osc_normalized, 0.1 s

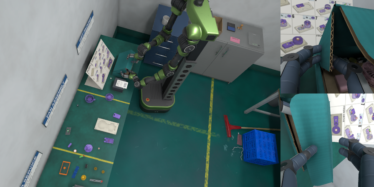R 461 31 1007, 64 -17 -75, 73 -19 66, 44, tips 0 -29 145, 12 32 147, -12 31 147. L 531 111 912, 86 -49 -12, -50 -87 0, 0, tips 0 -2 141, 12 -18 146, -12 -18 145. Base. Camera 633 1208 2666, -14 -43 -89, -99 3 14

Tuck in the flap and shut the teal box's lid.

[0.037, -0.007, -0.024, 0.012, 0.050, -0.001, 0.17, 0.000, 0.000, 0.000, 0.000, 0.000, 0.000, 0.000, 0.000, 0.000, 0.000, 0.000, 0.000, 0.000, 0.000, 0.000, 1.00, 0.000, 0.000, 0.000, 0.000, 0.000, 0.000, 0.000, 0.000, 0.000, 0.000, 0.000, 0.000]
